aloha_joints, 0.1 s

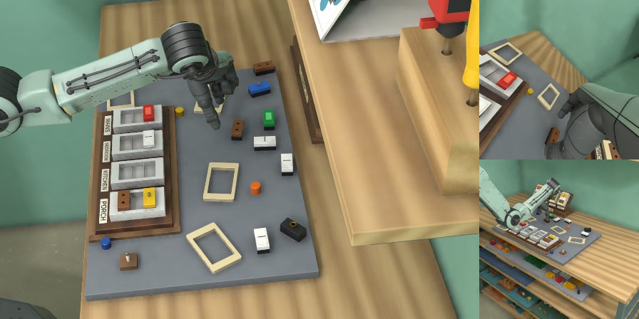R joints 9 26 83 34 -90 -77, 685 18 96, 18 -7 -98, 34 94 0, 36, tips 20 18 149, 20 94 150, 8 53 89, -13 48 80. Torso joints 687. Camera 460 -1171 1071, 16 72 -68, 96 -26 -5
[0.163, 0.452, 1.446, 0.597, -1.578, -1.346, 0.31, 0.020, 0.018, 0.149, 0.020, 0.094, 0.150, 0.008, 0.053, 0.089, -0.013, 0.048, 0.080, 0.687]

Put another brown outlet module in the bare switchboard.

[0.143, 0.475, 1.349, 0.571, -1.436, -1.383, 0.31, 0.020, 0.019, 0.149, 0.020, 0.094, 0.150, 0.008, 0.053, 0.089, -0.014, 0.048, 0.080, 0.687]
